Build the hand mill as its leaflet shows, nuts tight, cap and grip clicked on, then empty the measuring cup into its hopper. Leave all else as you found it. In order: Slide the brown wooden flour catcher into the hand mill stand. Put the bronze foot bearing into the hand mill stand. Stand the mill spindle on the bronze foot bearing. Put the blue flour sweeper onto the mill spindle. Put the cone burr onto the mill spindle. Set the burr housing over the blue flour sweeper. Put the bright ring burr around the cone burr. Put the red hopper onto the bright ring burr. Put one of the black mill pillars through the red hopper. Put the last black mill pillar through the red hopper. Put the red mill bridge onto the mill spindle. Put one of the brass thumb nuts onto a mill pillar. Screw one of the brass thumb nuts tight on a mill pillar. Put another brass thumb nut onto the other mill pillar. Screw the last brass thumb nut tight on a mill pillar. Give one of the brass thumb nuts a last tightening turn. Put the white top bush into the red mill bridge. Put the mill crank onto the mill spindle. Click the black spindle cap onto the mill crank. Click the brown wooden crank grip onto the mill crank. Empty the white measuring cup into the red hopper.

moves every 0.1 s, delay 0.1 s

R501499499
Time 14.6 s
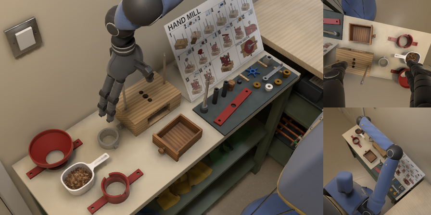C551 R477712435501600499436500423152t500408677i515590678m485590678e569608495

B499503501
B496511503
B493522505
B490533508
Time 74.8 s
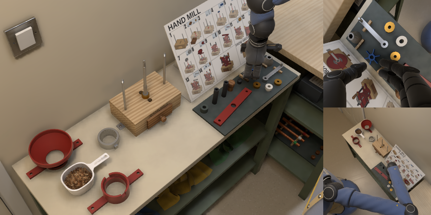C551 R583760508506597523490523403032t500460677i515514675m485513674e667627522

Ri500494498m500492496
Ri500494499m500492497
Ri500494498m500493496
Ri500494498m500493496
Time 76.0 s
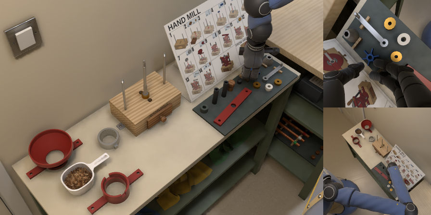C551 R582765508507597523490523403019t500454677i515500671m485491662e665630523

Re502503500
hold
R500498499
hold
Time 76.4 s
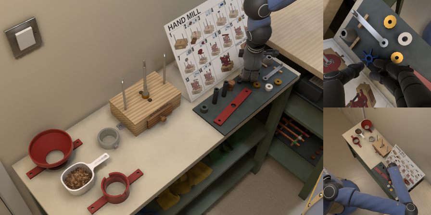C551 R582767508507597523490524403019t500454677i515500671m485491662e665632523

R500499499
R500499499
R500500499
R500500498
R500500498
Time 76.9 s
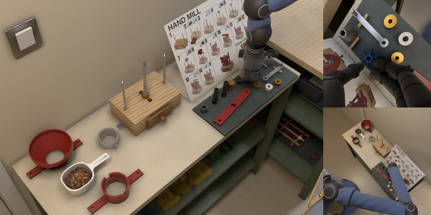C551 R582767509506597523490523403019t500454677i515500671m485491662e665632523

R500500499
R500500499
R500500499
R501500499
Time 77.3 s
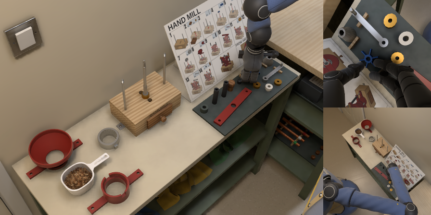C551 R582768508506597523490523403019t500454677i515500671m485491662e664632523

R500500499
R500501499
R500498499
Ri500501501m500501500
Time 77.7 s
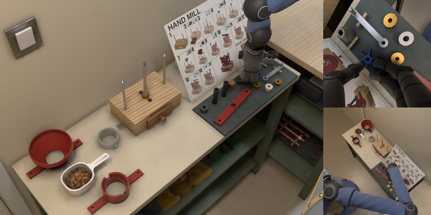C551 R582769508506597523490523403018t500454677i515499670m485490662e664633523

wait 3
Ri500501500
Rt500506500
Rt500507501
Rt500507500
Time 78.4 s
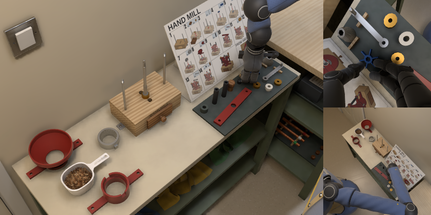C551 R582769509506597523490523403018t500455677i515500670m485491662e665633523

Rt500507500
Rt500508500
Rt500508500
Rt500508499i500499500
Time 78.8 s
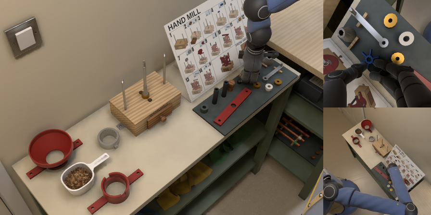C551 R582768509506597523490523403011t500463677i515501671m485491662e665633523

Rt500509499
Ri500496499
Ri500495498
Ri500494498
R500500498i500493497
hold
R500499498
R499491498
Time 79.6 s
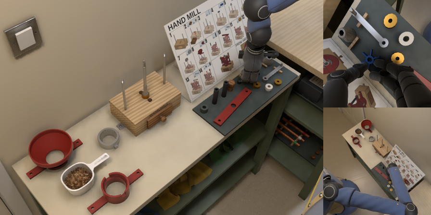C551 R582768509506597523490524403009t500465678i515501672m485491662e665633523

R496480496
R486470490500499500500
R474465484500498500500
R465462480500496499500e464480504
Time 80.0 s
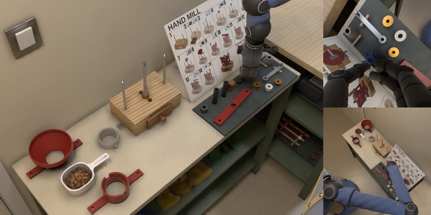C551 R578759506505597523491523403007t500467678i515501672m485491662e664631523

R461462478500495499500e458477503
R459463477500495499500e458478502
R459464477500494499500e458479500
R459465477500493500500e460478498
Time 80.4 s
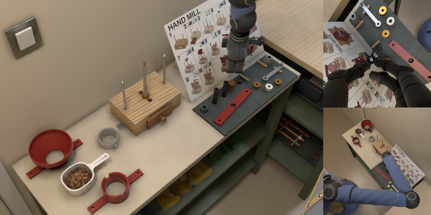C551 R561744497505597523498523403007t500467678i515501672m485491662e647621524

R458466478500493500500
R456468478500493500500
R454469478500493500500
R454470478500492500500e458480490
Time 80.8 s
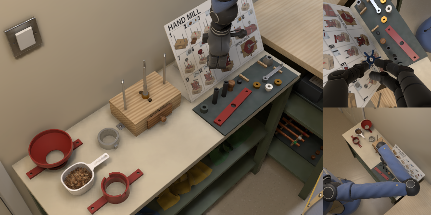C551 R542730489502597524509524403007t500467678i515501672m485491662e627611523

R454472478500492500500e458478488
R454473477499492500500e458464482
R454475478499492500500e458451475
R453475478500492500500e458451471
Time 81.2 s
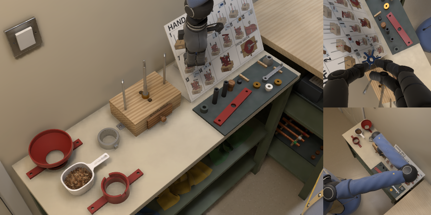C551 R522719480500597523520523405007t500467678i515501672m485491662e607599517

R453475478500492500500e461459471
R453475479500492501500e466472475
R453475479500492501500e468484479
R456476479500493500500e470489481
